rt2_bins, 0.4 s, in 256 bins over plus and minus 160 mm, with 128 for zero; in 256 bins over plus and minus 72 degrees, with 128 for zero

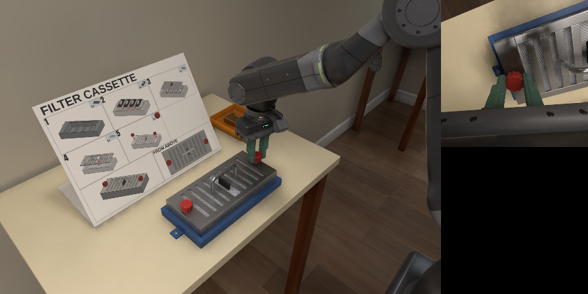R 570 -34 927, 0 0 -100, 28 96 0, 25. Base. Camera 155 560 1496, 54 -59 -60, -74 -67 0

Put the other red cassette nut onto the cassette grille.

0 128 128 126 128 128 128 219 128 128 128
